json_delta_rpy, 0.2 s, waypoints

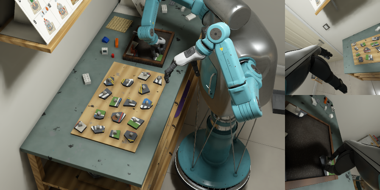R 314 -313 53, 2 2 -100, -89 -46 -2, 11, tips 15 29 125, 16 64 125, 7 44 74. L 388 310 475, 0 0 -100, -100 0 0, 96, tips 15 12 123, 21 -106 124, 4 -106 125. Base. Camera 781 1353 1509, -16 -68 -72, -98 21 2

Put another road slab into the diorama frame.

{"right": {"position": {"x": 8.0, "y": 10.3, "z": 21.5}, "rotation": {"roll": -0.2, "pitch": 0.1, "yaw": -3.0}, "grip": 0.14, "thumb": {"thumb_x": 0.1, "thumb_y": -1.0, "thumb_z": 0.0}, "index": {"index_x": 0.0, "index_y": 1.6, "index_z": 0.0}, "middle": {"middle_x": 0.0, "middle_y": 0.0, "middle_z": 0.6}}, "left": {"position": {"x": -0.1, "y": 0.0, "z": 0.1}}}
